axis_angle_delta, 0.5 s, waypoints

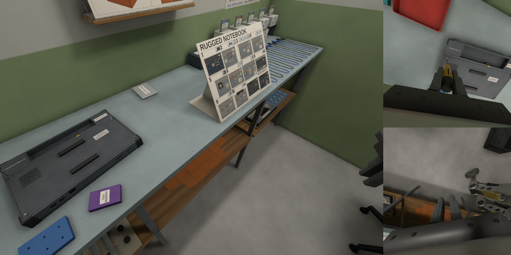R 270 -399 977, 0 0 -100, -95 31 -1, 13. L 339 500 1023, 0 0 -100, 78 -62 0, 21. Base. Camera 120 -2 1305, 69 -2 -72, -3 -100 0

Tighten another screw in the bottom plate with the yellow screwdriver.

right position: 0.0 0.0 0.0
left position: -0.3 0.0 0.1; rotation: 0.00 0.01 1.00 55.5; gripper: 0.0
base: 0.0 0.0 0.0
